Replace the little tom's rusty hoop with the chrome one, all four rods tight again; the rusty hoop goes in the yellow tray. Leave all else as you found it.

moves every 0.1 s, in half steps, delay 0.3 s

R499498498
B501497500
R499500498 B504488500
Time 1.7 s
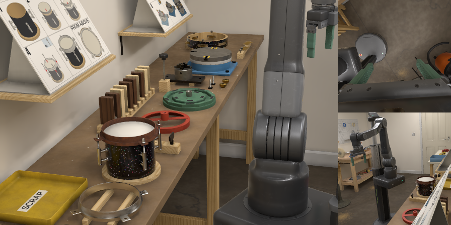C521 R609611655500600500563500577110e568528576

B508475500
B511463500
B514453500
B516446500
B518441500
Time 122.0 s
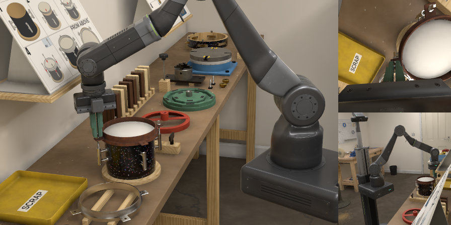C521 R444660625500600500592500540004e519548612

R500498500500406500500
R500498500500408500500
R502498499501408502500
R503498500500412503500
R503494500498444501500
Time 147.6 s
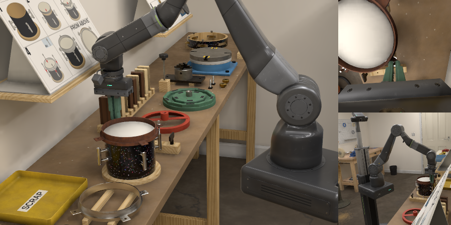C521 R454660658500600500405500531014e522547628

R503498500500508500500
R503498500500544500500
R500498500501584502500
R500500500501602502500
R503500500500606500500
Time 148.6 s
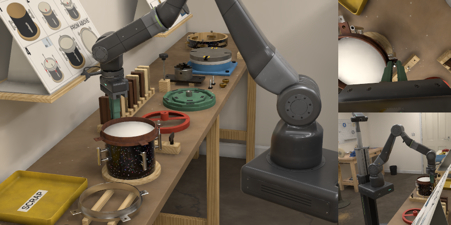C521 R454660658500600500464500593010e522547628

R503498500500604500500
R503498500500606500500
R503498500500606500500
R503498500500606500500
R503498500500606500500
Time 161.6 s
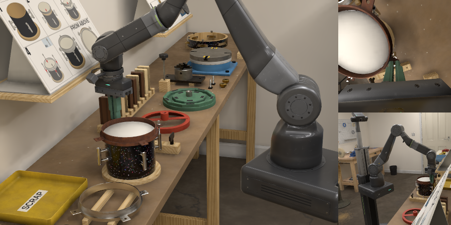C521 R454660659501600500412501547004e522547628

R503498500500508500500
R504498502500544500500
R503498500498584501500
R503498500498602501500
R503498500500606500500
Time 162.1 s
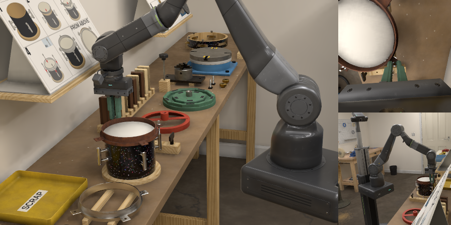C521 R454660658500600500406500535010e522547628

R503500500500606500500
R503500500500606500500
R503498500500606500500
R503498500500606500500
R503498500500604500500
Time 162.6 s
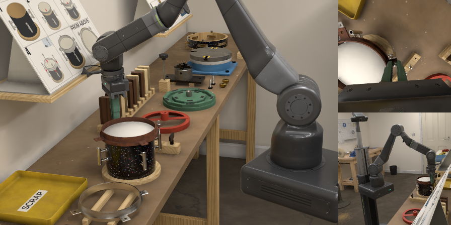C521 R454660658500600500473500596010e523546628

R503498500500604500500
R503498500500606500500
R502498499498606501500
R502498499498606501500
R503498500500606500500
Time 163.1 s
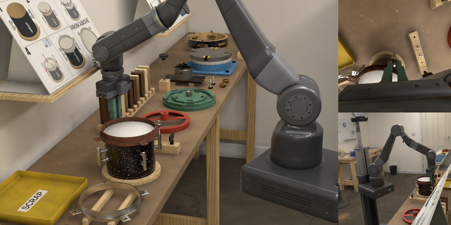C521 R454660658500600500565500576010e523547628

R503498500500606500500
R503498500500598500500
R503498500500562500500
hold
hold
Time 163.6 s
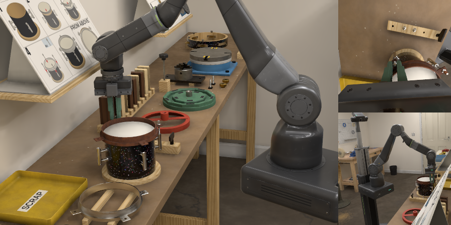C521 R454660658500600500599500488010e523547628

R503498500500500500490
hold
hold
hold
hold
hold
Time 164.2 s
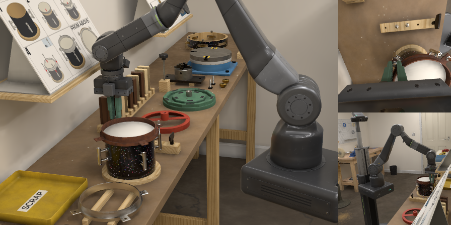C521 R454660658500600500595500470005e523547628

R503500500501492502500
R503500500501456502500
R503500500500418500500
R503500500500398500500
R503500500500394500500
R503500500500394500500
R503500500500396500500
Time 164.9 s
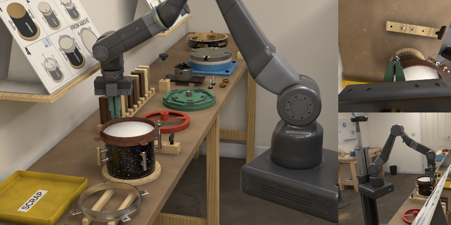C521 R454660658500600500600500501004e523546628

R503500500500396500500
R503500500500394500500
R503500500500394500500
R503500500500394500500
R503500500500394500500
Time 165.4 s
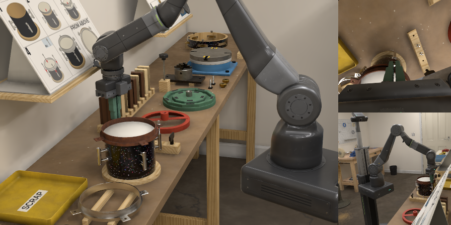C521 R454660658500600500555500584004e523546628

R503500500500394500500
R503500500500394500500
R503500500500394500500
R503500500500396500500
R503500500500402500510
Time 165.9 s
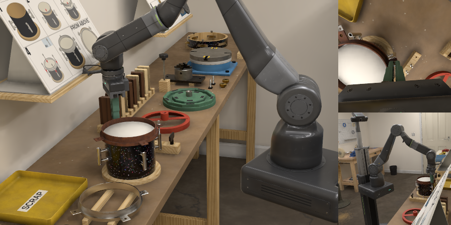C521 R454660658500600500460500592004e523547628

R503500500500438500506
R503500500500476500500
hold
hold
hold
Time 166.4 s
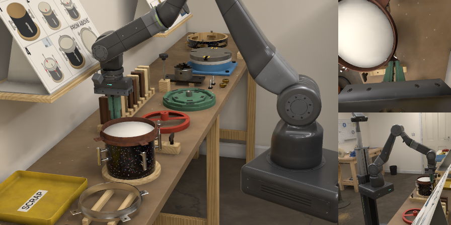C521 R454660658501600500405501531013e522547628

R502498499501508502500
R502498499501544502500
R503498500500584500500
R503498500500602500500
R503498500500606500500
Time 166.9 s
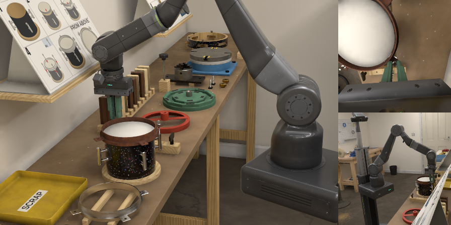C521 R454660658500600500405500531010e522547628

R503498500500606500500
R503498500500606500500
R503498500500606500500
R503498500498606501500
R503498500498604501500
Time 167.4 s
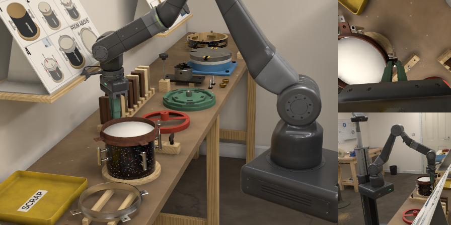C521 R454660658500600500464500593010e523547628

R503498500500604500500
R503498500500606500500
R503498500500606500500
R503498500500606500500
R502500499500606500500
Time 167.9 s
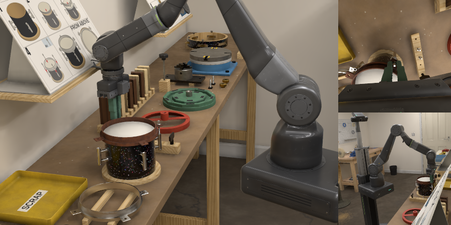C521 R454660658500600500557500582010e523546628

R502500499500606500500
R503498500500598500500
R503498500500562500500
hold
hold
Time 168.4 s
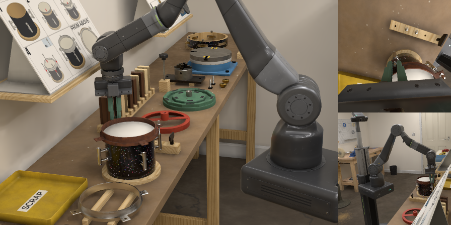C521 R454660658500600500600500498010e523547628

R503498500500500500490
hold
hold
hold
hold
hold
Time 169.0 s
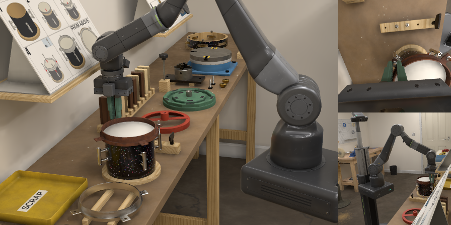C521 R454660658500600500595500470010e522547628

hold
hold
R503498500501462502500
R503498500501422502500
R501498502500406500500
R501498502500406500500
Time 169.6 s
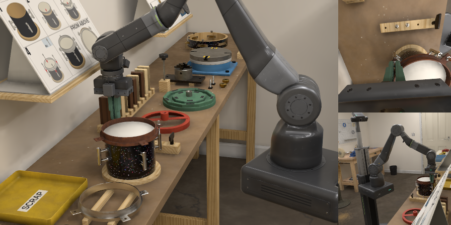C521 R454660658500600500595500470004e522547628

R501498502500408500500
R501498502500408500500
R501498502500406500500
R501498502500406500500
R501498502500406500500
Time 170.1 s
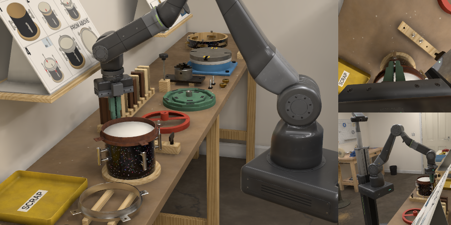C521 R454660658500600500588500548004e523547628

R503498500500406500500
R502498499501406502500
R502498499500414500510
R503498500500446500506
R503498500498480501500
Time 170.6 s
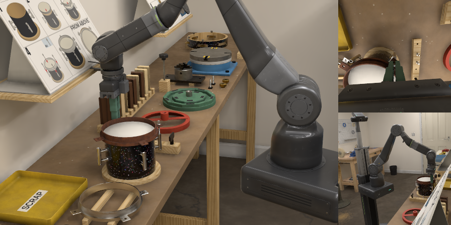C521 R454660658500600500520500598004e523547628

hold
R503498500500500503500
R501498502499500514500
R502500499494500526500
R502498499492500533500
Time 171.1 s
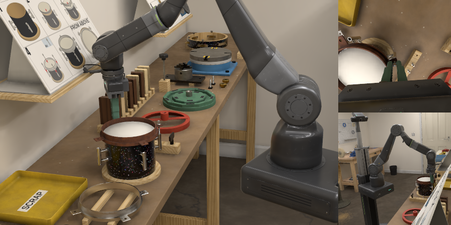C521 R454660658500600499478501598010e523546628

R501496502492500533500
R501496502494502521500
hold
R502500499
R503500500500500500490
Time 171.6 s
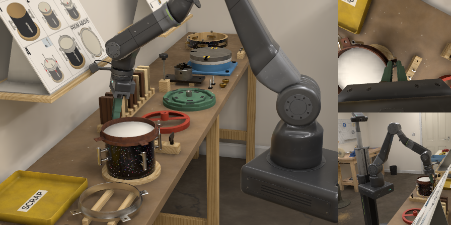C521 R454660658478597495478500598010e530542629

hold
hold
hold
hold
hold
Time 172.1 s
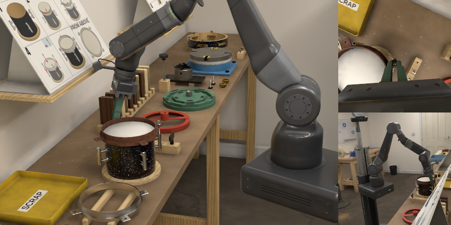C521 R454660659475597494479501598010e530542629

R502496499
R502494499
R503492500
R503492500
hold
hold
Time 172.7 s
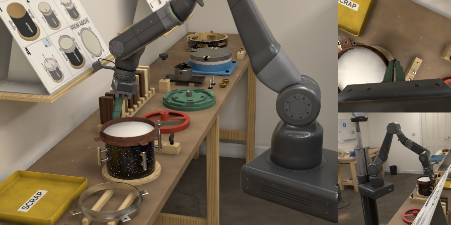C521 R454660658475597494479501598004e531541629

hold
R503486500
R503470500
R503454500
R503446503
R503444521500512500500
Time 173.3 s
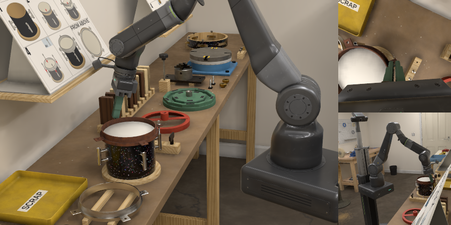C521 R454658658475597494479501598004e531541629

R502446546500524500500
R507466576500530500500
R505492595501530502500
R504530591500532500500
R504562570502534499500
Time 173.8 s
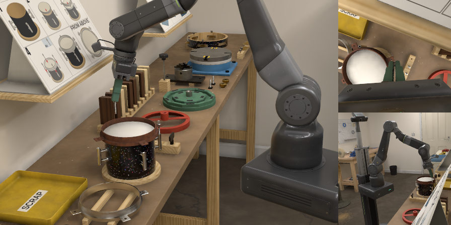C521 R454645663474597496487501599004e538537629

R503584537503532500500
R503592513501528502500
R504586499501522502500
R504572499500518500500
R502550499
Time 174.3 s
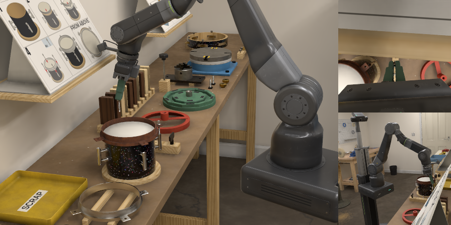C521 R455655683475597504517500599004e531543638

R502532499
R502520499
R504516499
hold
hold
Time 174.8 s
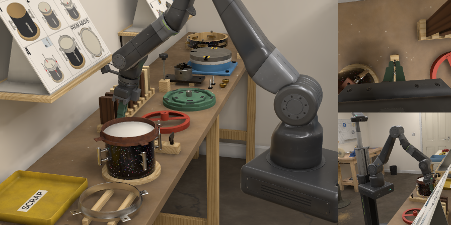C521 R455672683475597507529500596004e522549640

hold
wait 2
R502504499
R503508497
R503510497
R504510499
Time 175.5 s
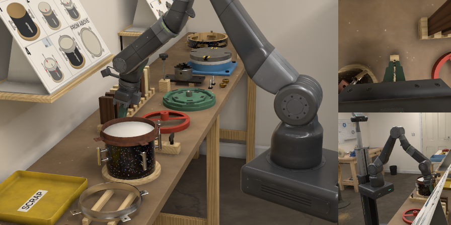C521 R455674683475597507529500596004e521550641

R503510500
R503510500
R502510499
R502510499
R502510499
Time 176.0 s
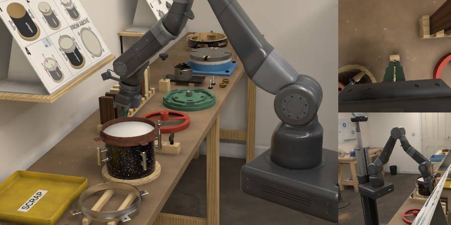C521 R455677683475597507529500596004e520552641

R503510500
R503510500
R503508500
R502510499
R502510499
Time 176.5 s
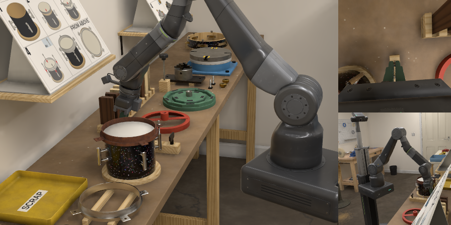C521 R455680683475597507529500596004e518553642

R503506500
hold
hold
hold
R502498499500500500510
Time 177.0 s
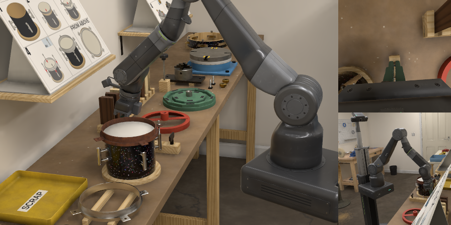C521 R455683683475597507529500596004e517555642

R502498499500500500506
hold
hold
hold
hold
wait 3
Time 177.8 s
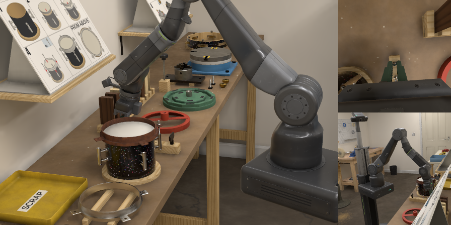C521 R455683683475597507529500596010e517555642

R503486500
R503472500500502500500
R504448499499514498500
R504428499496524495500
R504416499494530492500
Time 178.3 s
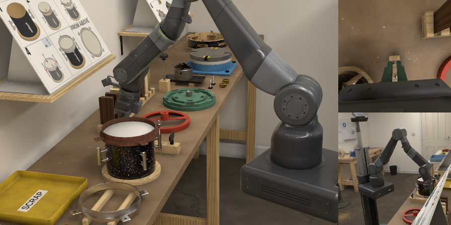C521 R455681683475597507529500596010e517554642

R504414499494534492500
R512422490494534492500
R525436476494532492500
R540456461494532492500
R554472446492534494500
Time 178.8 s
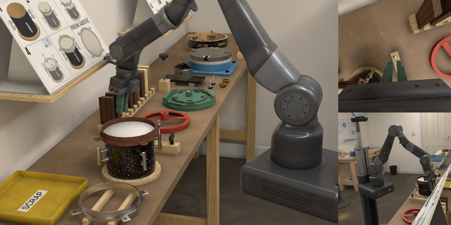C521 R456662683482598508552502585010e526546638

R563484436492534494500
R565488431494534492500
R565490431494532492500
R565490431492532491500
R565490434492532491500
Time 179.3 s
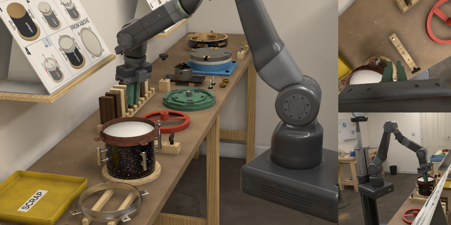C521 R469653669491599506576503565010e537538630

R560490438494530492500
R549498450493524495500
R537508463495518497500
R520516480
R506516492
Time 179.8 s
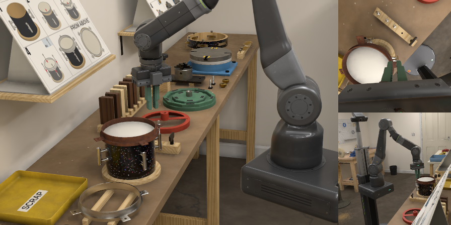C521 R485650652499600502591501540010e549532622

R500514500
R501510502
hold
hold
R500500500
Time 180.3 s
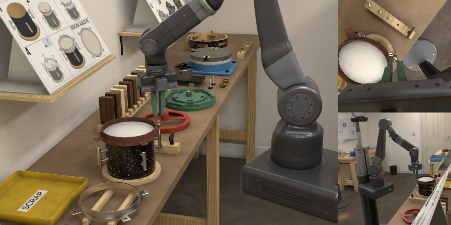C521 R488654648500600500594500535010e550531621

hold
hold
R503508500
R503518500
R503522500
R502522499
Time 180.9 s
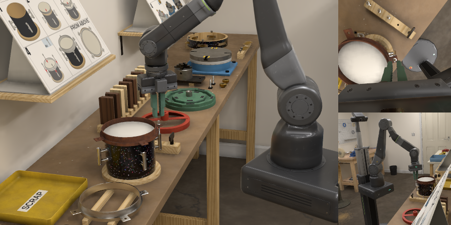C521 R488655648500600500594500535010e549532621

R502516499
R503510500
R501504502
hold
hold
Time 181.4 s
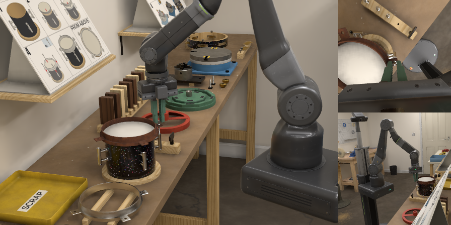C521 R488660648500600500594500535010e545533622

R503500500500500500490
hold
hold
hold
hold
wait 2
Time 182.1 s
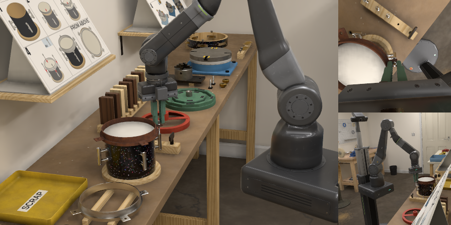C521 R488661648500600500594500535005e545534622

hold
R502498499500460500500
R502498499500418500500
R502498499500400500500
R502498499500398500500
R502498499500398500500
R503498500500398500500
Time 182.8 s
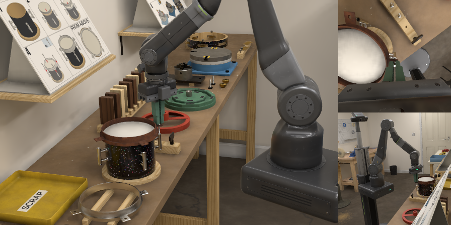C521 R488661648500600500573500568004e545534622

R503498500500398500500
R503498500500398500500
R503498500500398500500
R503498500500398500500
R503498500500400500500
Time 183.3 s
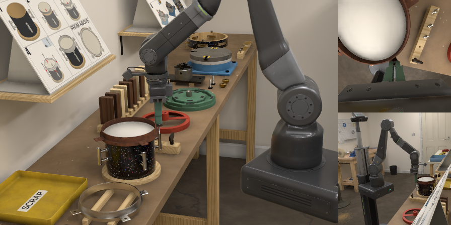C521 R488661648500600500487500599004e545534622

R503498500500400500500
R503498500500398500500
R503498500500398500500
R503498500500398500500
R503498500500398500500
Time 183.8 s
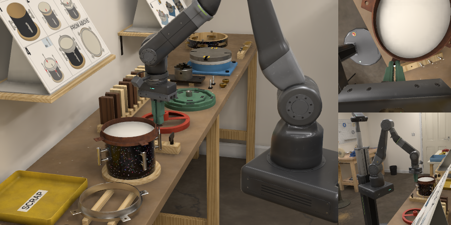C521 R488661648500600500412500548004e544534622

R503498500500398500500
R503498500500406500510
R503498500500440500506
hold
hold
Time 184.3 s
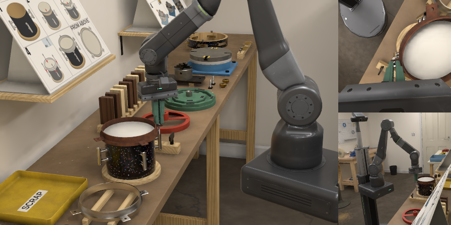C521 R488661648500600500409500458004e544534622

hold
hold
R500500500500508500500
R500500500500544500500
R502498499500582500500
